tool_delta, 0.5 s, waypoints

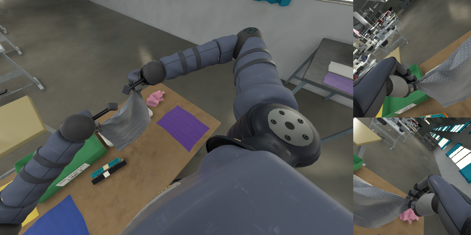R -192 397 425, -19 97 17, -71 -26 65, 0, tips 16 45 122, 22 55 126, 5 53 125, -13 48 121, -27 50 110. L -348 448 256, -12 99 12, 72 17 -67, 0, tips 15 -40 125, 23 -51 126, 4 -47 126, -13 -47 122, -27 -49 109. Base. Head -40 56. Camera 800, 0 83 56, 100 0 0

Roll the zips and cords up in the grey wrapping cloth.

R495504501500500499500t501513494i498489496m500497499r500500500 L505499500500500499501t502478491i497513495m501506497r500499500l500500500 B500500500
